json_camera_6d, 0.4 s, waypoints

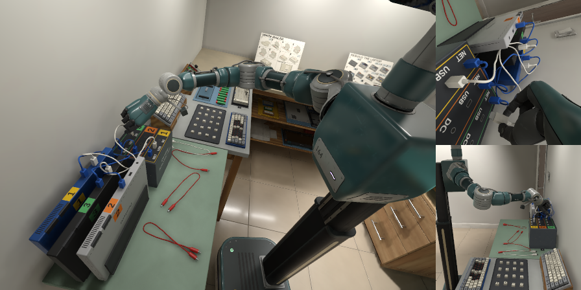R -321 -59 729, -74 42 52, -21 60 -77, 4, tips 15 33 124, 16 59 125, 7 45 63, -11 43 56, -22 42 51. Base. Camera 716, 16 -72 -68
{"arm": {"position": [-0.321, -0.059, 0.729], "rotation": [0.639, 0.681, 0.358, -0.205, 0.599, -0.774], "gripper": 0.004, "thumb": [0.015, 0.033, 0.124], "index": [0.016, 0.059, 0.125], "middle": [0.007, 0.045, 0.063], "ring": [-0.011, 0.043, 0.056], "little": [-0.022, 0.042, 0.051]}, "base": [0.000, 0.000, 0.000]}

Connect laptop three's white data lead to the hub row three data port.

{"arm": {"position": [-0.328, -0.057, 0.731], "rotation": [0.497, 0.739, 0.455, -0.169, 0.597, -0.784], "gripper": 0.000, "thumb": [0.017, 0.040, 0.122], "index": [0.018, 0.051, 0.122], "middle": [0.007, 0.045, 0.063], "ring": [-0.011, 0.043, 0.056], "little": [-0.021, 0.040, 0.052]}, "base": [0.000, 0.000, -0.001]}
